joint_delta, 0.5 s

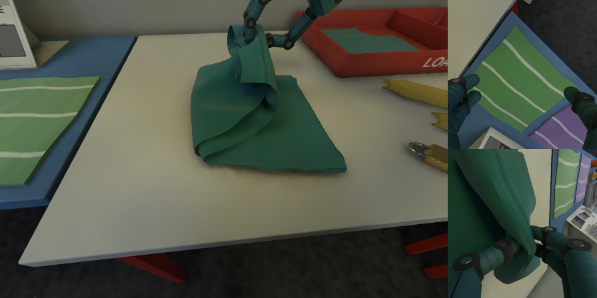R joints 47 62 -41 95 108 -54 -53, 504 -170 921, 20 73 -65, 14 64 76, 2, tips 0 -7 141, 12 11 145, -12 12 145. L joints 74 69 -49 99 92 -102 -16, 461 291 1027, -1 -1 -100, -48 88 -1, 105, tips 0 62 146, 12 -61 147, -12 -61 147. Torso joints 486. Base. Head -16 50. Camera 182 -21 1039, 62 -18 -77, -27 -96 0

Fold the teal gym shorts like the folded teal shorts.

R440503541463555490401498t500523486i500479489m500477488 L500500500500500500500499t500500500i500501500m500500500 E501499
